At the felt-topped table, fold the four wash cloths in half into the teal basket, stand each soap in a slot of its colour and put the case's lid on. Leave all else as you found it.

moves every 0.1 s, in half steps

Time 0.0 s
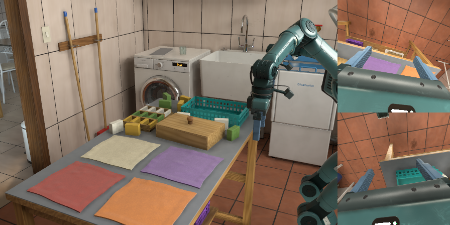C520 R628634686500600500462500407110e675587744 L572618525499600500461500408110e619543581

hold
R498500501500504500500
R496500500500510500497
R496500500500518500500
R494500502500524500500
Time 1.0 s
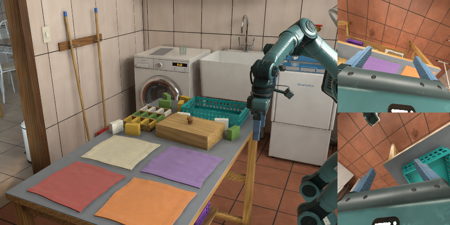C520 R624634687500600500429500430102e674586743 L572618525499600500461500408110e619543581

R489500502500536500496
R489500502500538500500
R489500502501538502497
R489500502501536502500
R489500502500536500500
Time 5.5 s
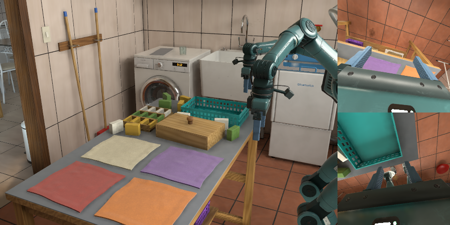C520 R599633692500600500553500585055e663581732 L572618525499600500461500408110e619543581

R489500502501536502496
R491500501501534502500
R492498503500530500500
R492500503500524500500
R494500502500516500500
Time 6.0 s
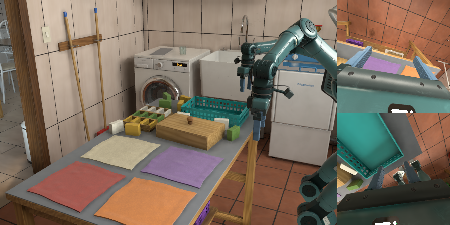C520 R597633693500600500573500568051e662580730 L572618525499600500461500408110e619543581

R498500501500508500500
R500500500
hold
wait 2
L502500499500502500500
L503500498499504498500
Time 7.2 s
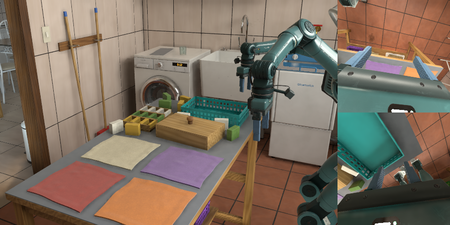C520 R597633693500600500575500566051e662580730 L574619523504600496452498413110e618544582

L510500486491520489500e490514511
L514500484491524486500e490514511
L515498483490526485500e489514512
L517496482491528482500e490516514
L517496482490532480500e490518514
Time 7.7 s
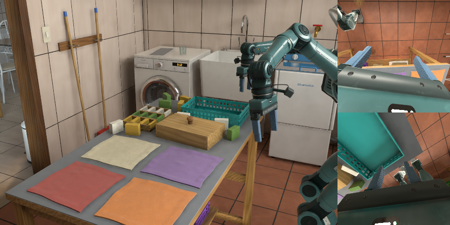C520 R597633693500600500575500566051e662580730 L577618519515598485432499426110e615548585

L519494481491534478500e488520515
L519490478491534475500e486524516
L519488478492536472500e486526516
L520488480492538469500e485528517
L520484480493538467500e485528517
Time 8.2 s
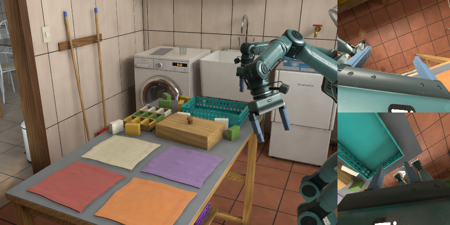C520 R597633693500600500575500566051e662580730 L583615513530590469413513453110e611554589

L520480480494540461500e485532517
L520476480495540456500e485534517
L520472480496540453500e486538519
L522468482498538449500e486540519
L523464483499536442500e486546519
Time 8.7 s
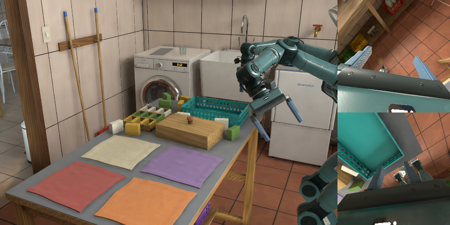C520 R597633693500600500575500566051e662580730 L588609508548574452412545483110e608564594

L525456484499534434500e486548519
L528446485498528426500e486556519
L530432488495520413500e486564516
L533420496491510404500e486576516
L531408504486498403500
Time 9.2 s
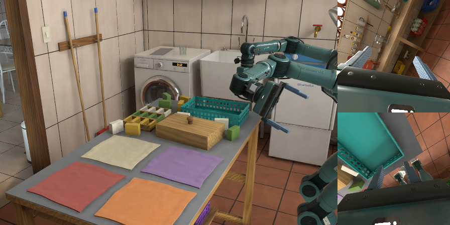C520 R597633693500600500575500566051e662580730 L596592505573520434471596497110e604580599

L523404514478486410500
L512406523470478415500e492574495
L500410533464474421500e495570489
L485416543459472424500e499568487
L468426554457472425500e501566487
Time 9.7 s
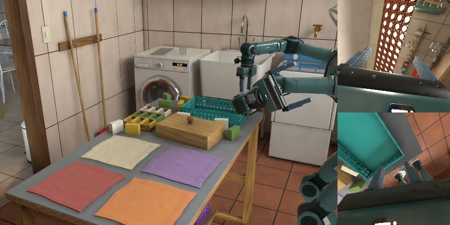C520 R597633693500600500575500566051e662580730 L599569511573451452542587475110e603599598

L450440563454472427500e505566485
L435456570451472427500e507568481
L421478574448472426500e510568479
L410500574447474427500e513568475
L403524571442478428500e516568469
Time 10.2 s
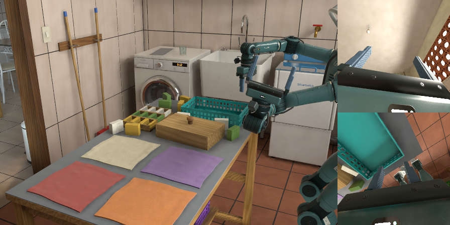C520 R597633693500600500575500566051e662580730 L579557532520402507593516468110e605617593

L403548559439484423500e519570455
L407568536435494413500e523572431
L429564500443510410500
L467532471464522421500e525548382
L500490467481528436500e529530377
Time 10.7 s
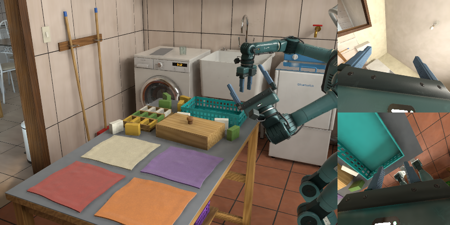C520 R597633693500600500575500566051e662581730 L559571538455431557574435480110e611634572

L519458485485530450500e537516375
L525448520482532464500e545508377
L519456559478534473500e551504387
L512478590479536478500e554500402
L506502607481538481500e554496416
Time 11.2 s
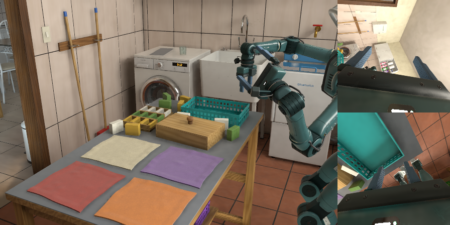C520 R597633693500600500575500566051e662580730 L563561548458461582540411478110e622637540

L500526616484540482500e548490430
L497546618485536481500e538486445
L497562618484532486500e526486462
L502570619483530499500e510488482
L509572622481528512500e494494499
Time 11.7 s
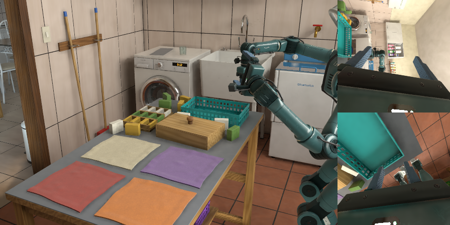C520 R597633693500600500575500566051e662580730 L563573577480479596521404484110e631633527

L521566626480526529500e482500516
L534556632478528547500e470502531
L546546636479530563500e460500545
L558538636482534573500e453496553
L567530633485538578500e452490559
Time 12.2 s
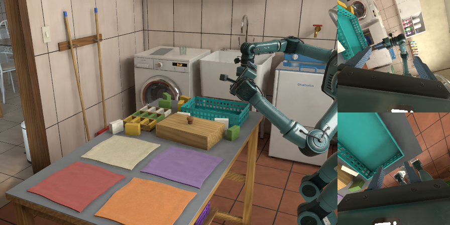C520 R597633693500600500575500566051e662580730 L572590612511498599554416493110e622633536

L574526624489542580500e450484560
L580526615492544581500e452478559
L582526607494546580500e455474559
L583526594495548579500e458468560
L583528582499552577500e461464558
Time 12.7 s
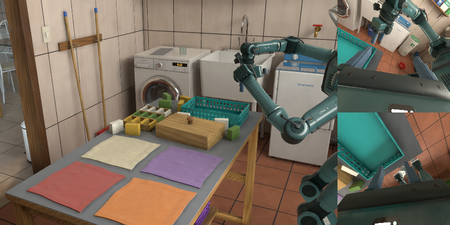C520 R597633693500600500575500566051e662580730 L593598643541526587589469467110e611627552

L581530572500554575500e464460556
L577532558500554571500e469460553
L570534548500554567500e473456550
L562536539499554562500e476454548
L556538528499554558500e481458545
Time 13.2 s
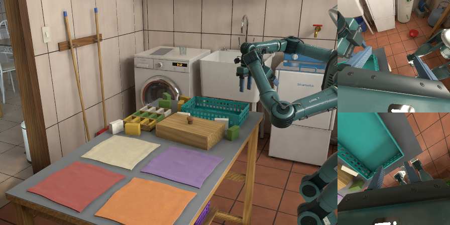C520 R597633693500600500575500566051e662580730 L615609660551561560557528423110e603616566

L549540521497552554500e484456538
L540540515497550552500e487454539
L531538509495550548500e490458537
L525536503495550544500e493458533
L521534499492548540500e494458528
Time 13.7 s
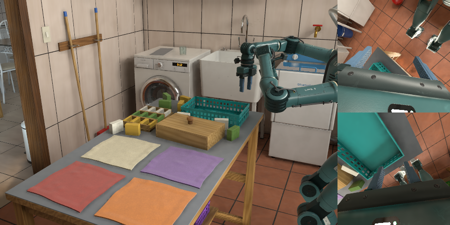C520 R597633693500600500575500566051e662580730 L626620664539585535497539408110e600605577

L515530498492544536500e495458527
L510528496491540534500e498462527
L505526492490538530500e499466522
L502524492491536527500e499468522
L499520491490534525500e502470522
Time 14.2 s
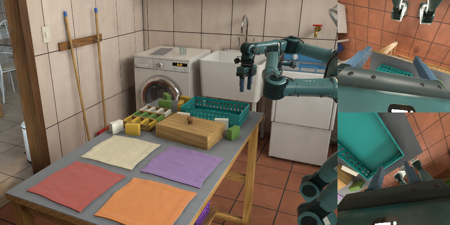C520 R597633693500600500575500566051e662580730 L628627662522596517455525414110e600595583

L498516489490530521500e503470519
L496514490490526518500e502476515
L495512492492522517500e502480511
L496512493492518514500e503480512
L496508493493516511500
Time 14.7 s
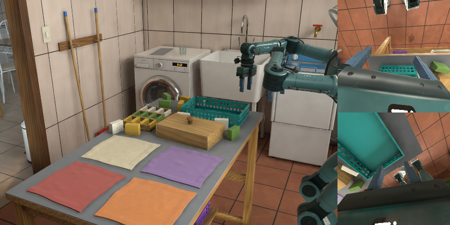C520 R597633693500600500575500566051e662580730 L627632660506600505432508428110e600588587

L496506493494514509500
L497504495496510505500
L498502497498506504500
hold
hold
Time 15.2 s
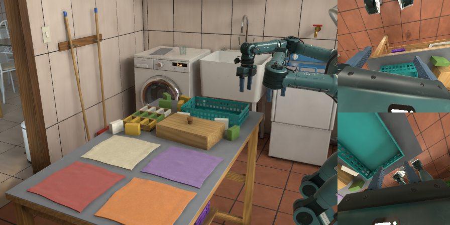C520 R597633693500600500575500566051e662580730 L626633659500600500424500435110e601587589

hold
hold
B502503502
B505507504
L497502499 B508510505
B510513507
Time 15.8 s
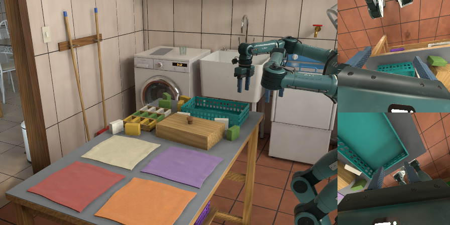C520 R592633689500600500575500567051e658580728 L622633656500600500425500434110e598587586

B513516509
B515520510
B518523512
B520526514
B521528515
